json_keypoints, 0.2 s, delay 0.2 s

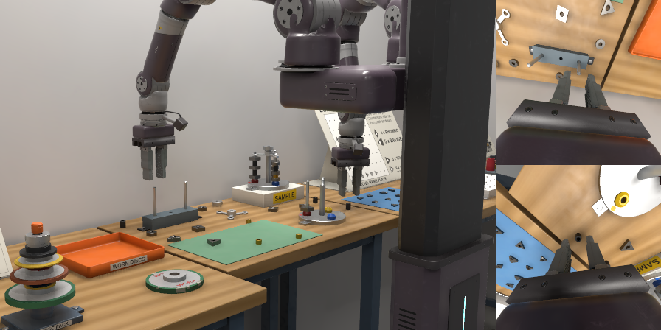R 291 -276 54, 1 0 -100, 50 87 0, 31. L 518 222 137, 1 0 -100, 0 100 0, 30. Base. Camera -790 1201 446, 70 -70 -17, -71 -71 0
{"right": {"points": [289.3, -276.0, 173.5, 277.8, -298.6, 53.4, 303.4, -254.1, 53.6]}, "left": {"points": [516.5, 222.4, 256.6, 517.7, 247.0, 136.6, 517.5, 197.2, 136.7]}, "base": [0.0, 0.0, 0.000]}

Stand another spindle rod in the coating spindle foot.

{"right": {"points": [290.8, -277.0, 140.7, 279.3, -299.4, 20.6, 304.9, -254.9, 20.8]}, "left": {"points": [516.5, 222.3, 256.6, 517.7, 247.0, 136.5, 517.6, 197.2, 136.6]}, "base": [-0.1, 0.0, 0.000]}
